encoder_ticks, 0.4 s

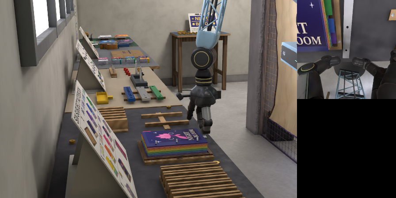R joints -32 45 -10 127 39 11 66, 511 187 31, 0 -1 -100, 18 -98 1, 30, tips 0 -28 158, 30 124 157, 0 26 160, -30 125 157. Torso joints 588. Camera 561 1594 526, 11 -96 -26, -99 -10 -2
1688,2555,1932,3498,2489,2173,2795,30,0,-28,158,30,124,157,0,26,160,-30,125,157,588

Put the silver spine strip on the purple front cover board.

1712,2584,1961,3489,2497,2144,2784,30,0,-28,158,30,125,157,0,25,160,-30,124,157,588
